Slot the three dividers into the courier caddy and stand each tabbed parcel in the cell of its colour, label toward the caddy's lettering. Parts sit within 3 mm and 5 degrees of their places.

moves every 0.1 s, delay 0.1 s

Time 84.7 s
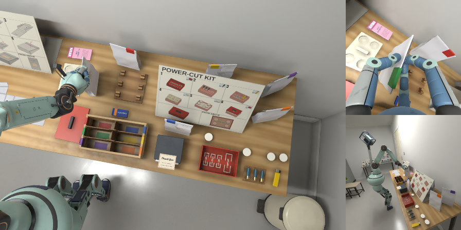C578 R408752352508564577600499490006t500486647i506506645m492507645e376641263

R501464485501516498500i498489496m502487496
R503470481499516499500
R503476478498515501500
R504479473499515503500t500516492i499489497m502488496
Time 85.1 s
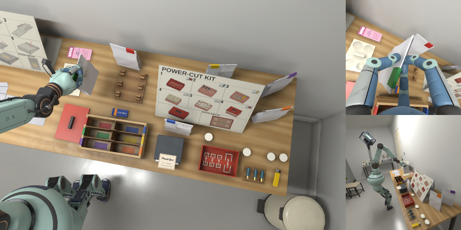C578 R409737346527562574595496469006t500485647i506506645m492507645e366631251

R505482468500516504500
R506485464502516503500
R506488463503516502500
R506491467504517501500
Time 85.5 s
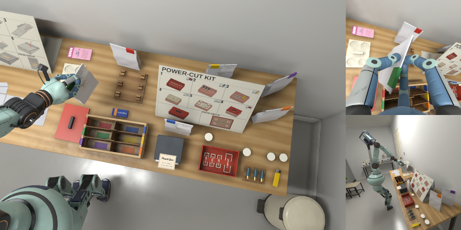C578 R411729332539564566586501449006t500485647i507506645m492507645e360625238

R505495475504516499500
R504498481503516499500
R504499484502518499500
R503498486501519499500
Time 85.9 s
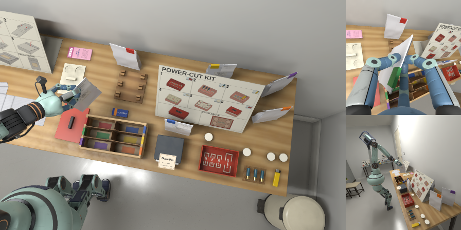C578 R413726320554560559571505430006t500485647i507506645m492507645e356623231

R502498486500519499500t500517491
R502499487499519500500
R502499487498520501500
R502499487497520501500
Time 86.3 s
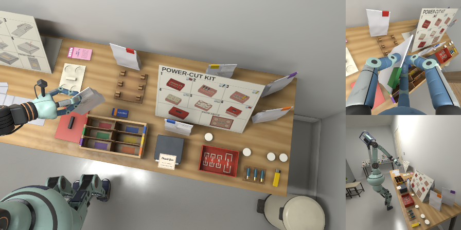C578 R415725314569559542549505413006t500485647i507506645m492507645e355623232

R502498487497519501500
R503498487497519502500
R503499486497520502500
R502500484498520502500
